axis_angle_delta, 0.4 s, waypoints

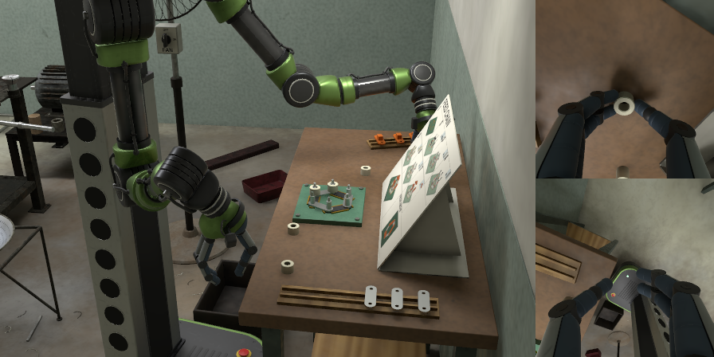R 360 -385 97, 0 0 -100, -77 -64 0, 33, tips 0 -26 145, 12 24 146, -12 24 146. L 621 412 20, -1 -1 -100, 50 -86 0, 20, tips 0 20 145, 12 -17 147, -12 -18 147. Base. Camera 825 -1350 820, -32 84 -44, 94 35 -3

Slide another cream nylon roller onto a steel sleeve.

right position: 0.0 0.0 0.0; rotation: 1.00 0.06 0.00 0.1; gripper: 3.2; thumb: 0.0 0.1 0.0; index: 0.0 0.0 0.0; middle: 0.0 0.0 0.0
left position: 0.0 0.0 0.6; gripper: 0.3; thumb: 0.0 -1.2 -0.4; index: 0.0 0.9 -0.3; middle: 0.0 0.8 -0.3
